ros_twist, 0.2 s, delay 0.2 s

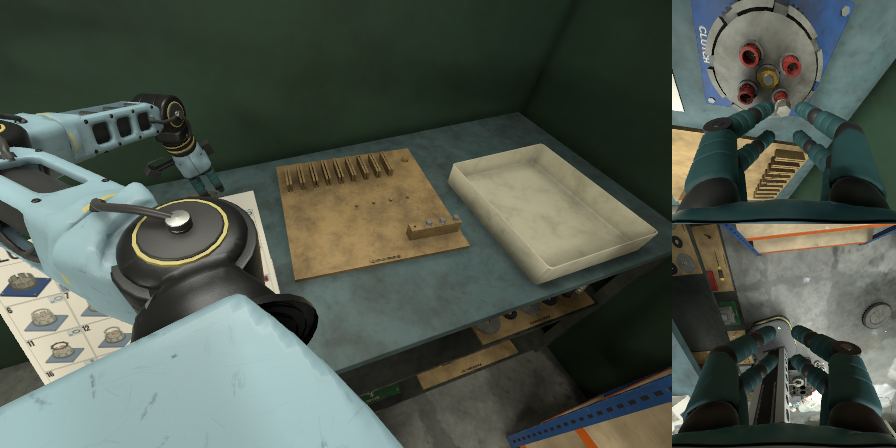R 433 -259 274, 0 0 -100, -30 -95 0, 15, tips 19 -16 131, 19 15 131, -19 16 131, -19 -16 131. L 132 717 122, 17 12 -98, -2 99 12, 21, tips 19 19 131, 19 -18 131, -19 -18 131, -19 18 131. Base. Head 58 49. Camera 92 68 638, 34 56 -75, 85 -52 0

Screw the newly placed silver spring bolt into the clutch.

right_twist: {linear: {x: 0.000, y: 0.000, z: 0.000}, angular: {x: 0.00, y: 0.00, z: 0.00}}
right_gripper: {position: 0.015}
right_thumb: {thumb_x: 0.000, thumb_y: 0.000, thumb_z: 0.000}
right_index: {index_x: 0.000, index_y: 0.000, index_z: 0.000}
right_middle: {middle_x: 0.000, middle_y: 0.000, middle_z: 0.000}
right_ring: {ring_x: 0.000, ring_y: 0.000, ring_z: 0.000}
left_twist: {linear: {x: -0.030, y: 0.026, z: 0.001}, angular: {x: 0.01, y: -0.01, z: 2.24}}
left_gripper: {position: 0.020}
left_thumb: {thumb_x: 0.000, thumb_y: -0.010, thumb_z: 0.000}
left_index: {index_x: 0.000, index_y: 0.012, index_z: 0.000}
left_middle: {middle_x: 0.000, middle_y: 0.010, middle_z: 0.000}
left_ring: {ring_x: 0.000, ring_y: -0.008, ring_z: -0.001}
cmd_vel: {linear: {x: 0.000, y: 0.000}, angular: {z: 0.00}}
head: {pan: 0.00, tilt: 0.00}
